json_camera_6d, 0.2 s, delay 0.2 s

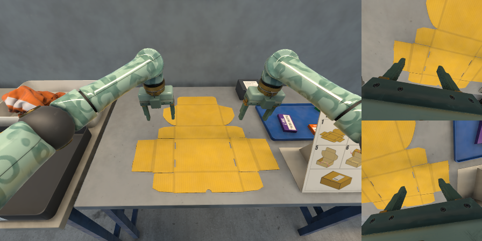R 274 -15 623, -6 69 72, 100 3 5, 83. L -76 -16 621, 6 70 71, 100 -5 -3, 82. Base. Head 0 46. Camera 603, 0 -70 -72
{"right": {"position": [0.274, -0.015, 0.623], "rotation": [-0.010, -0.718, 0.696, 0.998, 0.034, 0.049], "gripper": 0.083}, "left": {"position": [-0.076, -0.016, 0.621], "rotation": [-0.011, -0.713, 0.701, 0.998, -0.049, -0.033], "gripper": 0.082}, "base": [0.000, 0.000, 0.000], "head": [-0.002, 0.800]}

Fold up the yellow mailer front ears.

{"right": {"position": [0.275, 0.015, 0.654], "rotation": [-0.011, -0.717, 0.697, 0.998, 0.033, 0.049], "gripper": 0.083}, "left": {"position": [-0.075, 0.014, 0.650], "rotation": [-0.011, -0.712, 0.703, 0.998, -0.049, -0.033], "gripper": 0.082}, "base": [0.000, 0.000, 0.000], "head": [-0.002, 0.800]}
